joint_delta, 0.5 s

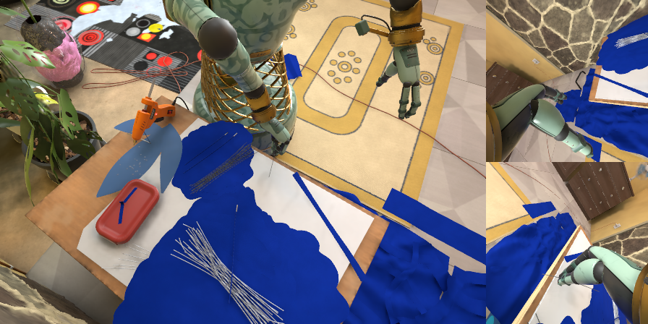R joints 107 -5 30 121 21 53 -53, 343 -24 41, 10 -15 -98, 82 57 0, 0, tips 11 36 105, 14 43 105, 5 37 56. L joints 143 51 47 116 86 58 -118, 428 195 267, 0 0 -100, -100 0 0, 81, tips 13 10 103, 18 -89 104, 3 -89 105. Torso joints 179. Camera 803 -272 785, -51 17 -84, 31 95 0

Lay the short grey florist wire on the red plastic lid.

R550528496526503469492500t503510497i502492498m500499500
